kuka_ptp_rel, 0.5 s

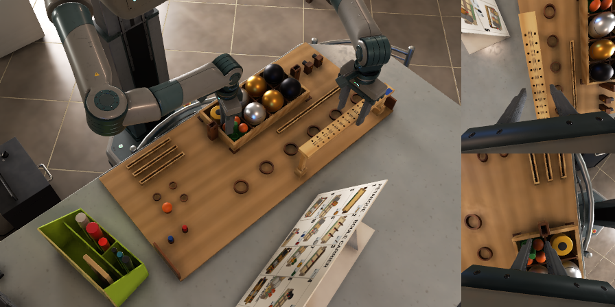R joints 81 23 -96 107 -101 84 16, 538 -46 961, 0 0 -100, -94 35 0, 34. L joints 86 19 -82 49 83 -93 -61, 799 213 1063, 0 0 -100, -100 1 0, 62. Torso joints 821. Base. Camera 1197 -598 2181, -40 34 -85, 65 76 0

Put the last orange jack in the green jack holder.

R: PTP_REL {A1 3.56, A2 5.32, A3 2.20, A4 2.19, A5 4.10, A6 2.10, A7 -7.58}
L: PTP_REL {A1 0.02, A2 -0.05, A3 -0.01, A4 -0.02, A5 -0.01, A6 -0.02, A7 0.03}
